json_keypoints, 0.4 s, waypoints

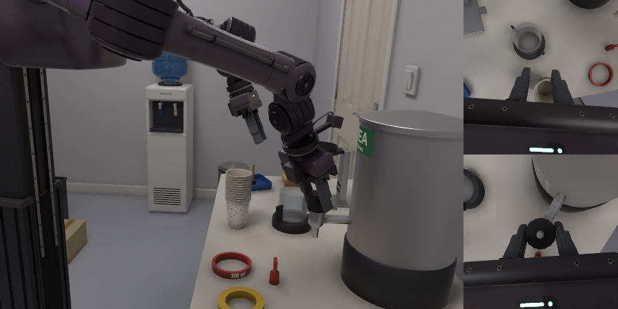R 600 -60 176, 33 27 -91, 64 -77 0, 40. L 458 168 249, 41 -7 -91, -16 -99 0, 30. Base. Camera 528 -835 475, -14 96 -26, 99 15 3
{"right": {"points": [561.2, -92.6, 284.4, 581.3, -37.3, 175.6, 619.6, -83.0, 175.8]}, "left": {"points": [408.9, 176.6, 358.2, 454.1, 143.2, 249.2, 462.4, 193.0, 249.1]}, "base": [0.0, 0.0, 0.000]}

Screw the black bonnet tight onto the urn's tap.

{"right": {"points": [550.9, -49.9, 284.4, 605.7, -36.5, 175.6, 595.1, -85.4, 175.7]}, "left": {"points": [408.8, 177.3, 358.2, 454.1, 143.9, 249.2, 462.3, 193.7, 249.1]}, "base": [0.0, -0.1, -0.001]}
